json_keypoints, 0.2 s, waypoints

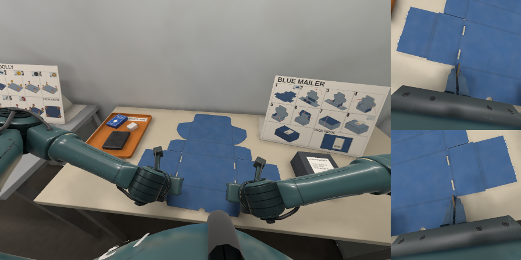R 357 -102 52, 47 0 -88, -1 -100 -1, 2. L 357 133 53, 48 0 -87, -2 -100 -1, 2. Base. Camera 111 11 535, 73 10 -67, 14 -99 0
{"right": {"points": [300.3, -102.4, 157.9, 356.9, -91.0, 52.1, 356.6, -113.0, 51.9]}, "left": {"points": [298.8, 133.5, 158.0, 356.8, 122.2, 53.0, 357.2, 144.2, 53.1]}, "base": [0.0, 0.0, 0.000]}

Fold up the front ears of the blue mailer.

{"right": {"points": [344.7, -102.9, 173.2, 371.2, -92.9, 56.1, 371.0, -113.2, 56.1]}, "left": {"points": [345.7, 133.8, 173.7, 372.6, 124.1, 56.7, 372.9, 144.4, 56.8]}}
